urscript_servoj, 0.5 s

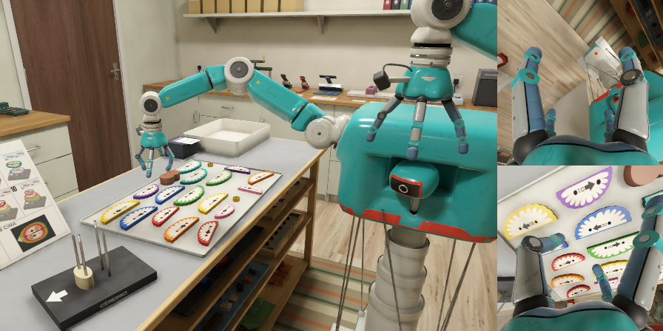R joints 14 122 -59 65 -37 69 12, 215 -780 131, 0 -1 -100, -45 89 -1, 62, tips 0 -37 123, 96 0 108, 0 38 123, -92 0 112. L joints 126 21 -62 58 -68 114 -17, 418 -19 377, 0 0 -100, 0 -100 0, 126, tips 0 73 123, 73 0 123, 0 -73 123, -73 0 123. Torso joints 334. Base. Camera 1075 -16 550, -84 -41 -35, -44 90 1
servoj([0.2372, 2.1347, -1.0226, 1.1428, -0.6485, 1.1991, 0.2164]) # right
rq_move(130) # right
set_thumb([0.000, -0.037, 0.123]) # right
set_index([0.096, 0.000, 0.108]) # right
set_middle([0.000, 0.038, 0.123]) # right
set_ring([-0.092, 0.000, 0.112]) # right
servoj([2.1917, 0.3630, -1.0815, 1.0048, -1.1807, 1.9898, -0.3049]) # left
rq_move(0) # left
set_thumb([0.000, 0.073, 0.123]) # left
set_index([0.073, 0.000, 0.123]) # left
set_middle([0.000, -0.073, 0.123]) # left
set_ring([-0.073, 0.000, 0.123]) # left
set_torso([0.334])
set_base([0.000, 0.000, 0.0000])

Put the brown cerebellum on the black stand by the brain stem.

servoj([0.2421, 2.0496, -1.5023, 0.8787, -0.2414, 1.1774, 0.0593]) # right
set_thumb([0.000, -0.038, 0.124]) # right
set_index([0.096, 0.000, 0.109]) # right
set_ring([-0.096, 0.000, 0.108]) # right
